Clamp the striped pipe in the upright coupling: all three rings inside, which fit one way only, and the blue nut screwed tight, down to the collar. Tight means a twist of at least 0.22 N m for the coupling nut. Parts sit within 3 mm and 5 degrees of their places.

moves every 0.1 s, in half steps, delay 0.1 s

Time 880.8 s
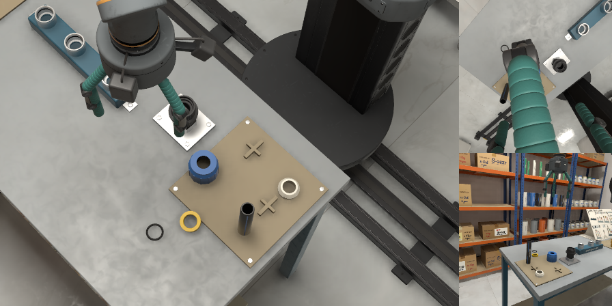C568 R476760382500600500429499570128e517680424

hold
R500506500
R500520500e500518500
R500536500e500536500
R500544500e500544500
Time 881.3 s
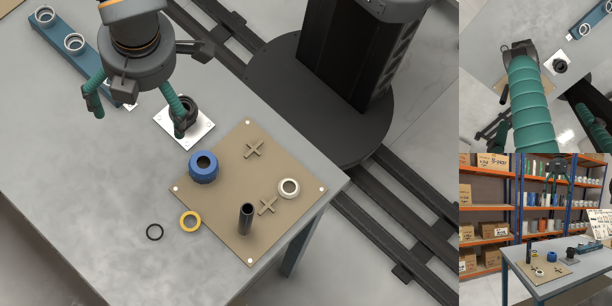C568 R476764382500600500429499570128e517684424

R500540500e500542500
R500528500e500536500
R500512500
hold
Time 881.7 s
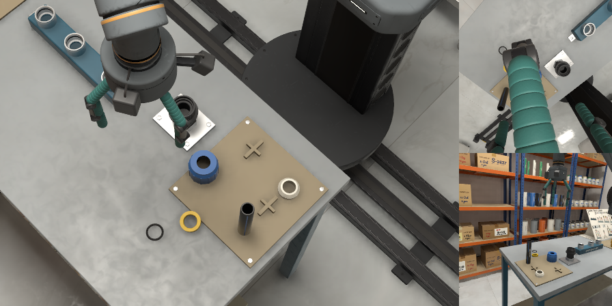C568 R476771382500600500429499570128e517690424

hold
hold
hold
R499520492500500500486
R499544482500500500460
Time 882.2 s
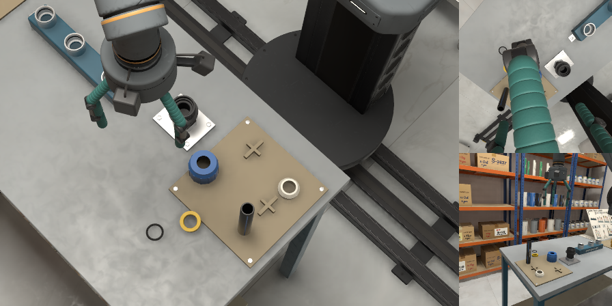C568 R476771382499600500429499570128e517691423

R499566469500500500460
R498580461500500500460
R498588459500500500460
R499592457498500502460
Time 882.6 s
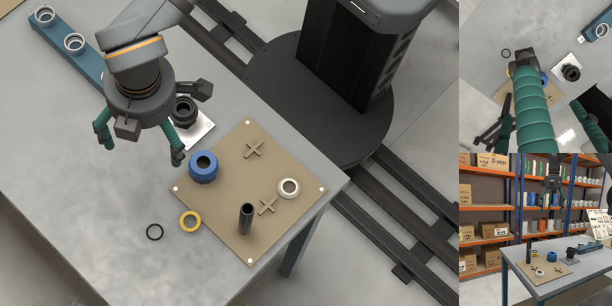C568 R476786375500600501429499570103e513697415

R499592457498500502460
R499592457498500502460
R497592457498500502468
R497592457
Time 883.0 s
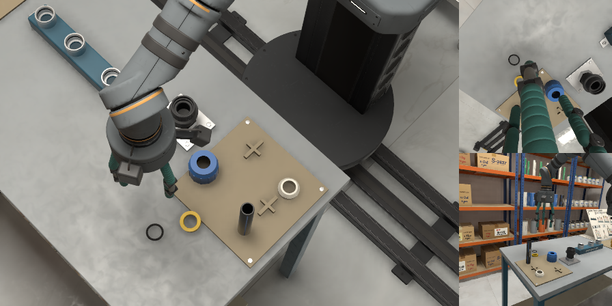C568 R475807366500600501429499570067e508708404

R499588457
R498580461
R499560469
R499542480
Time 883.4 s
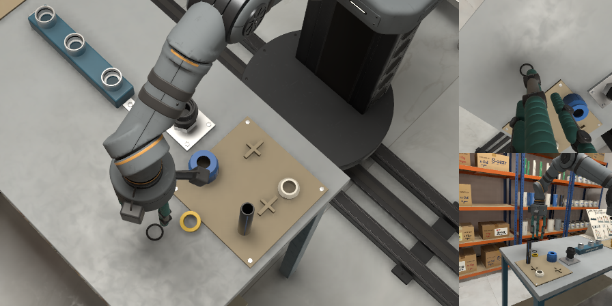C568 R475825358500600501429499570048e505721396

R500520490
hold
hold
hold
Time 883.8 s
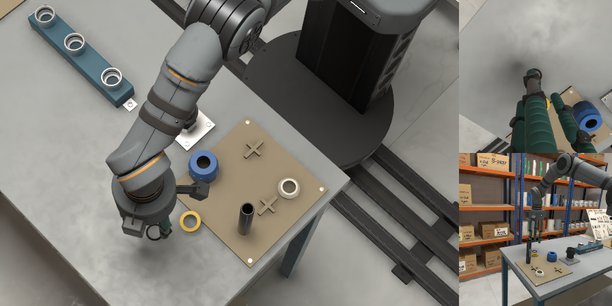C568 R475829356500600501429499570048e505723395

R500520500
R500542502
R500558502
R500564500498500500500
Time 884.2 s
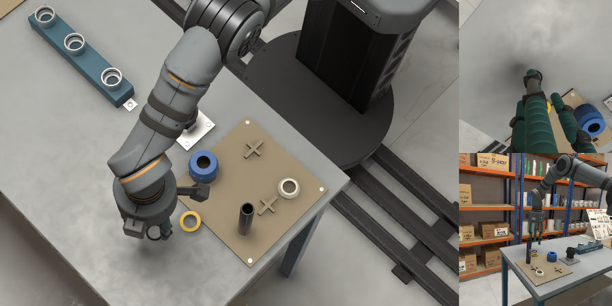C568 R475835356500600500429499570048e504727394

R500554500
R498538502
R500524500
R500514500
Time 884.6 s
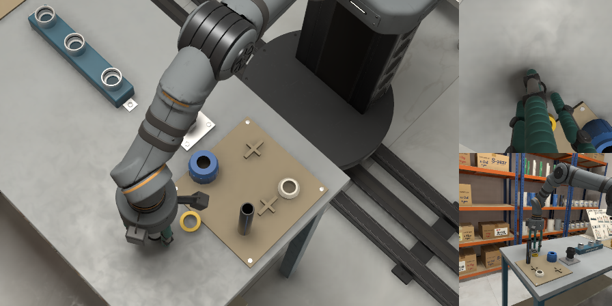C568 R475845356500600500429500570048e502734392

R500506500500500500500
hold
hold
R500504500500500500483
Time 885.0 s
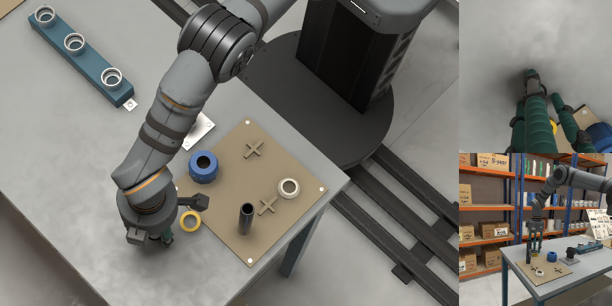C568 R475846356500600500429500570048e502734392

hold
hold
hold
hold
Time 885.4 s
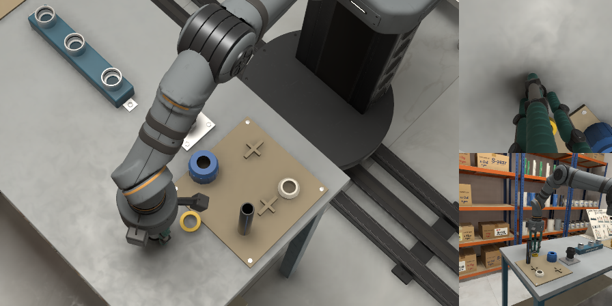C568 R475846356500600500429500571033e503734392

hold
R500492498
R502470500
R502444512
R505424531
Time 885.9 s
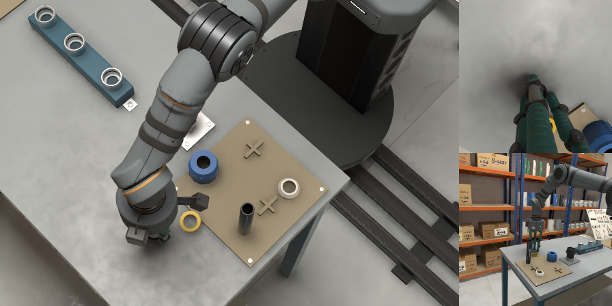C568 R475842357500600500429500570033e503728393

R510422552
R513428571
R515440583
R518448590
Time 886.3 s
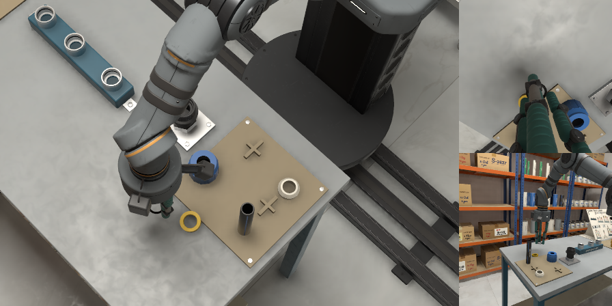C568 R477826369499600499429500570033e507710404

R520456594
R520462596
R519468600
R521472602
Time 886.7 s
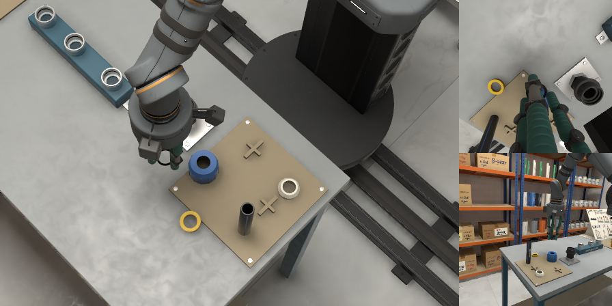C568 R481816389499600499429500570033e511697418

R521476598
R518480594
R516484581
R513490561
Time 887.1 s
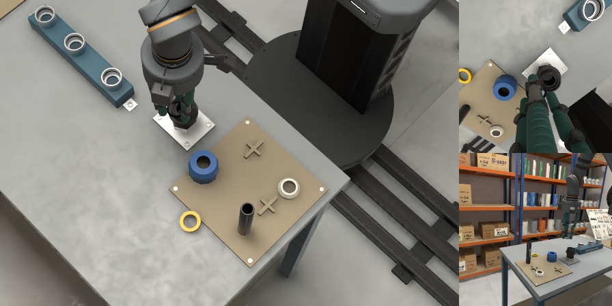C568 R486811409499600499429500570033e515689432

R507496535
hold
R502500502
hold
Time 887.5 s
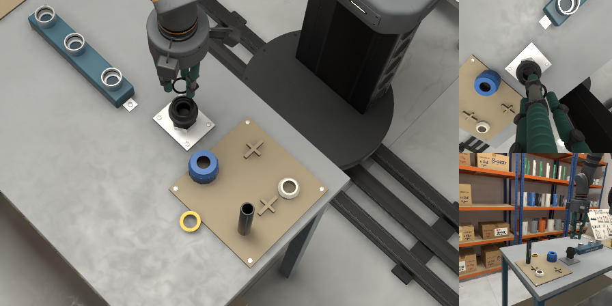C568 R487810416500600500429500570033e515688434

hold
R501524494
R502548486
R502560486
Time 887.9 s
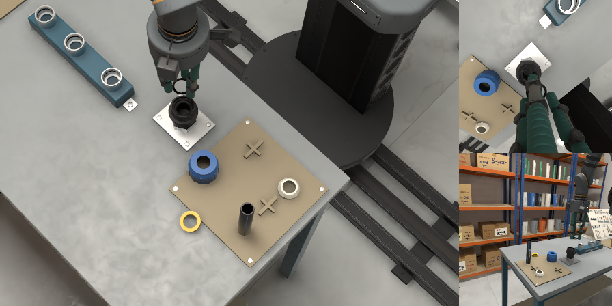C568 R487814415500600500429500570033e512690431

R502558490
R500546498
R500530500
R500514500
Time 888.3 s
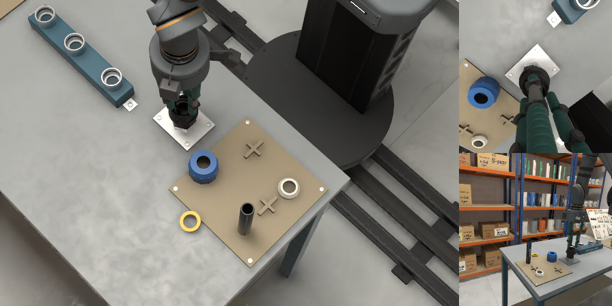C568 R488825413500600500429500570033e505696425

hold
hold
hold
R500500500500500500511
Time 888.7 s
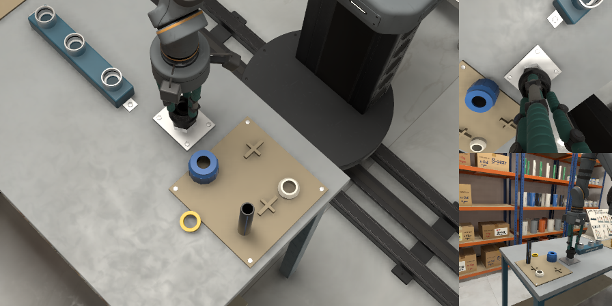C568 R488826413500600500429500570033e505697425

hold
hold
hold
hold
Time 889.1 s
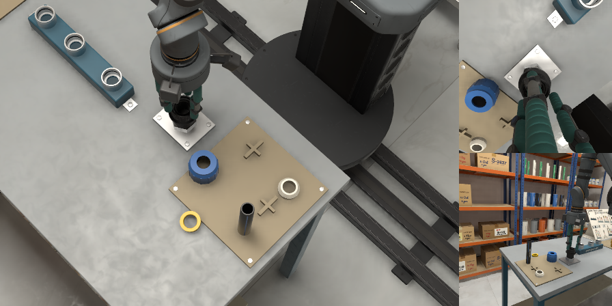C568 R488826413500600500429500570044e505697425

hold
R498480498
R500462490
R504462462
R506474432
